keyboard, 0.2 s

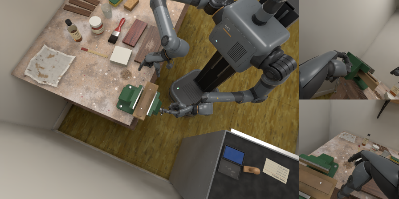R 31 801 392, -13 94 -30, -91 1 42, 63, tips 17 -8 123, 28 100 125, 6 44 75, -13 40 67. L 148 898 238, -82 16 55, 57 23 78, 0, tips 35 -77 95, 30 -110 120, 6 -41 65, -13 -37 59. Camera 1853, 4 96 28, 100 -4 0

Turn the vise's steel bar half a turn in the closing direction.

L> a11 f5 s13
